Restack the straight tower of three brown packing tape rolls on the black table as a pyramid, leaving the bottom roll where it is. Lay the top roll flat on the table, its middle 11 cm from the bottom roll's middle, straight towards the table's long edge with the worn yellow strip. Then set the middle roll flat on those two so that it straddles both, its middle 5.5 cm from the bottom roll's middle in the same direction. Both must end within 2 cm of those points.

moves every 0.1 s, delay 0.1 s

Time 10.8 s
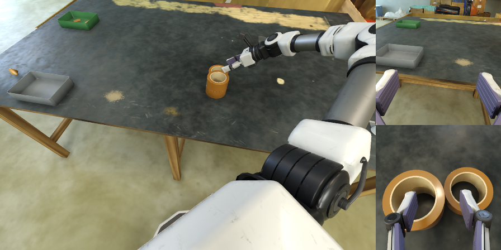C556 R549625419433566535546500589056e611553335 L358599298507507600600501493096e356538189

hold
R496504500
R491512502
R488520504
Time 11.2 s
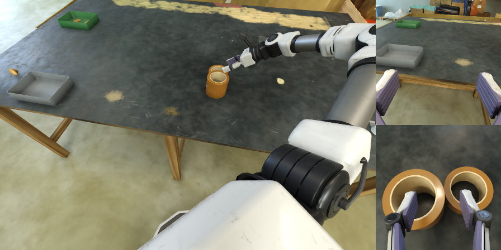C556 R548627419433565535546500589056e607552337 L358599298507507600600501493096e356538190

R487524504
R491521503
R495514501
R499505499501500500500
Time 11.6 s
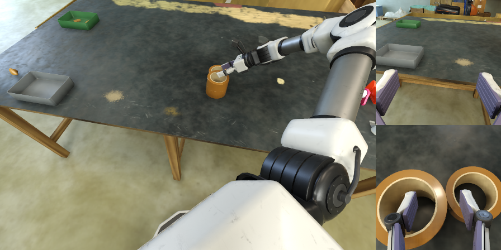C556 R544635421433566534546501589056e599550343 L358599298507507599600501493096e357538189

hold
hold
R501498499500500500460
R500498499500500500460
